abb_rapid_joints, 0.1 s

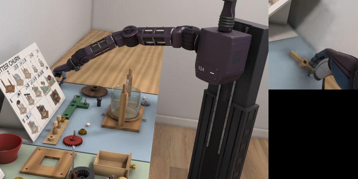R joints 77 64 -115 45 77 -18 45, 530 -621 20, 13 -12 -98, 77 -61 17, 16, tips 13 25 105, 20 53 105, 5 53 105, -8 34 55, -18 33 50. Torso joints 693. Base. Camera 1297 896 710, -60 -70 -38, -78 61 10
MoveAbsJ [77.4,64.2,-115.4,44.9,77.2,-18.0,44.7], vmax, fine, tool0;
g_MoveTo 15.5;
Set_thumb [12.6,24.9,104.6];
Set_index [20.3,53.3,105.5];
Set_middle [5.0,52.8,105.4];
Set_ring [-8.4,33.7,55.3];
Set_little [-18.3,33.0,49.7];
Set_torso [693.0];
Set_base [0.0,0.0,0.0];

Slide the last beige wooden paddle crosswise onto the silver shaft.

MoveAbsJ [76.5,63.6,-115.2,44.0,77.9,-17.4,44.3], vmax, fine, tool0;
g_MoveTo 7.2;
Set_thumb [12.6,30.0,104.6];
Set_index [20.3,47.3,105.5];
Set_middle [5.0,47.8,105.4];
Set_ring [-8.4,33.7,55.5];
Set_little [-17.9,32.2,49.0];
Set_base [0.0,-0.1,0.0];
